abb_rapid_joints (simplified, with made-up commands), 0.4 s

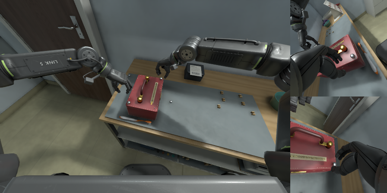R joints 103 41 -107 98 89 -45 16, 569 -93 933, 0 -1 -100, 72 70 0, 27, tips 13 19 105, 20 59 105, 5 59 105, -8 34 55, -18 33 50. L joints 104 50 -108 109 -59 50 137, 461 107 924, 0 -1 -100, -3 100 -1, 26, tips 12 -20 104, 20 -59 106, 5 -59 105, -8 -34 55, -18 -33 50. Torso joints 643. Base. Head 0 52. Camera 129 0 1306, 61 0 -79, 0 -100 0
T_ROB_R: MoveAbsJ [103.4,40.6,-106.8,98.2,88.7,-44.9,16.0], v10, fine, tool0;
T_ROB_R: g_MoveTo 27.2;
T_ROB_R: Set_thumb [12.6,19.4,104.5];
T_ROB_R: Set_index [19.9,59.0,104.8];
T_ROB_R: Set_middle [5.5,59.4,105.0];
T_ROB_R: Set_ring [-8.0,34.1,55.2];
T_ROB_R: Set_little [-17.6,33.2,50.4];
T_ROB_L: MoveAbsJ [103.7,50.3,-107.8,108.6,-59.5,50.0,137.3], v10, fine, tool0;
T_ROB_L: g_MoveTo 26.5;
T_ROB_L: Set_thumb [12.2,-19.9,104.4];
T_ROB_L: Set_index [19.9,-58.9,105.8];
T_ROB_L: Set_middle [5.1,-59.2,105.4];
T_ROB_L: Set_ring [-8.5,-33.7,55.3];
T_ROB_L: Set_little [-18.4,-33.3,49.9];
Set_torso [643.4];
Set_base [0.0,0.0,0.0];
Set_head [0.0,51.9];

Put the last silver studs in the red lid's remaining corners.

T_ROB_R: MoveAbsJ [101.4,45.0,-106.1,104.7,94.7,-43.0,1.9], v150, fine, tool0;
T_ROB_R: g_MoveTo 27.0;
T_ROB_R: Set_thumb [12.8,19.6,103.8];
T_ROB_R: Set_index [19.9,59.1,104.8];
T_ROB_R: Set_middle [5.5,59.5,105.0];
T_ROB_R: Set_little [-17.4,33.2,50.5];
T_ROB_L: MoveAbsJ [100.2,50.9,-110.8,95.3,-62.7,44.5,142.2], v300, fine, tool0;
T_ROB_L: g_MoveTo 27.0;
T_ROB_L: Set_thumb [12.2,-19.3,105.1];
T_ROB_L: Set_middle [5.1,-59.3,105.4];
T_ROB_L: Set_ring [-8.7,-34.1,54.6];
T_ROB_L: Set_little [-18.0,-33.4,49.2];
